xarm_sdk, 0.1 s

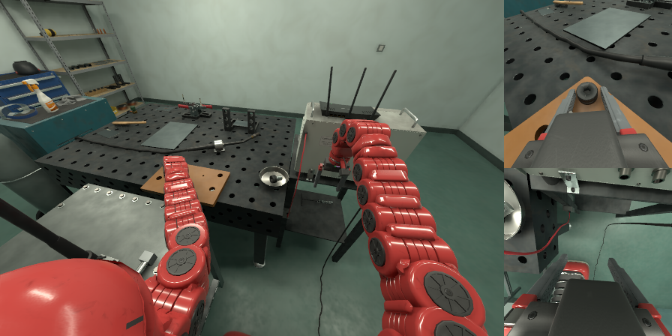R 717 -159 108, 0 0 -100, 0 -100 0, 80. L 748 646 37, 52 64 -57, 78 -63 0, 48. Camera 167 22 632, 73 19 -65, 25 -97 0
right.set_servo_cartesian([717.1, -159.0, 108.0, -179.9, -0.1, 0.0])
right.set_gripper_position(850)
left.set_servo_cartesian([747.6, 646.1, 36.7, 179.7, -55.4, 51.3])
left.set_gripper_position(512)

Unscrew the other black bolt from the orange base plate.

right.set_servo_cartesian([717.6, -158.9, 106.8, -179.9, 0.1, 0.1])
left.set_servo_cartesian([746.0, 648.0, 37.8, 179.8, -55.3, 39.2])
left.set_gripper_position(575)
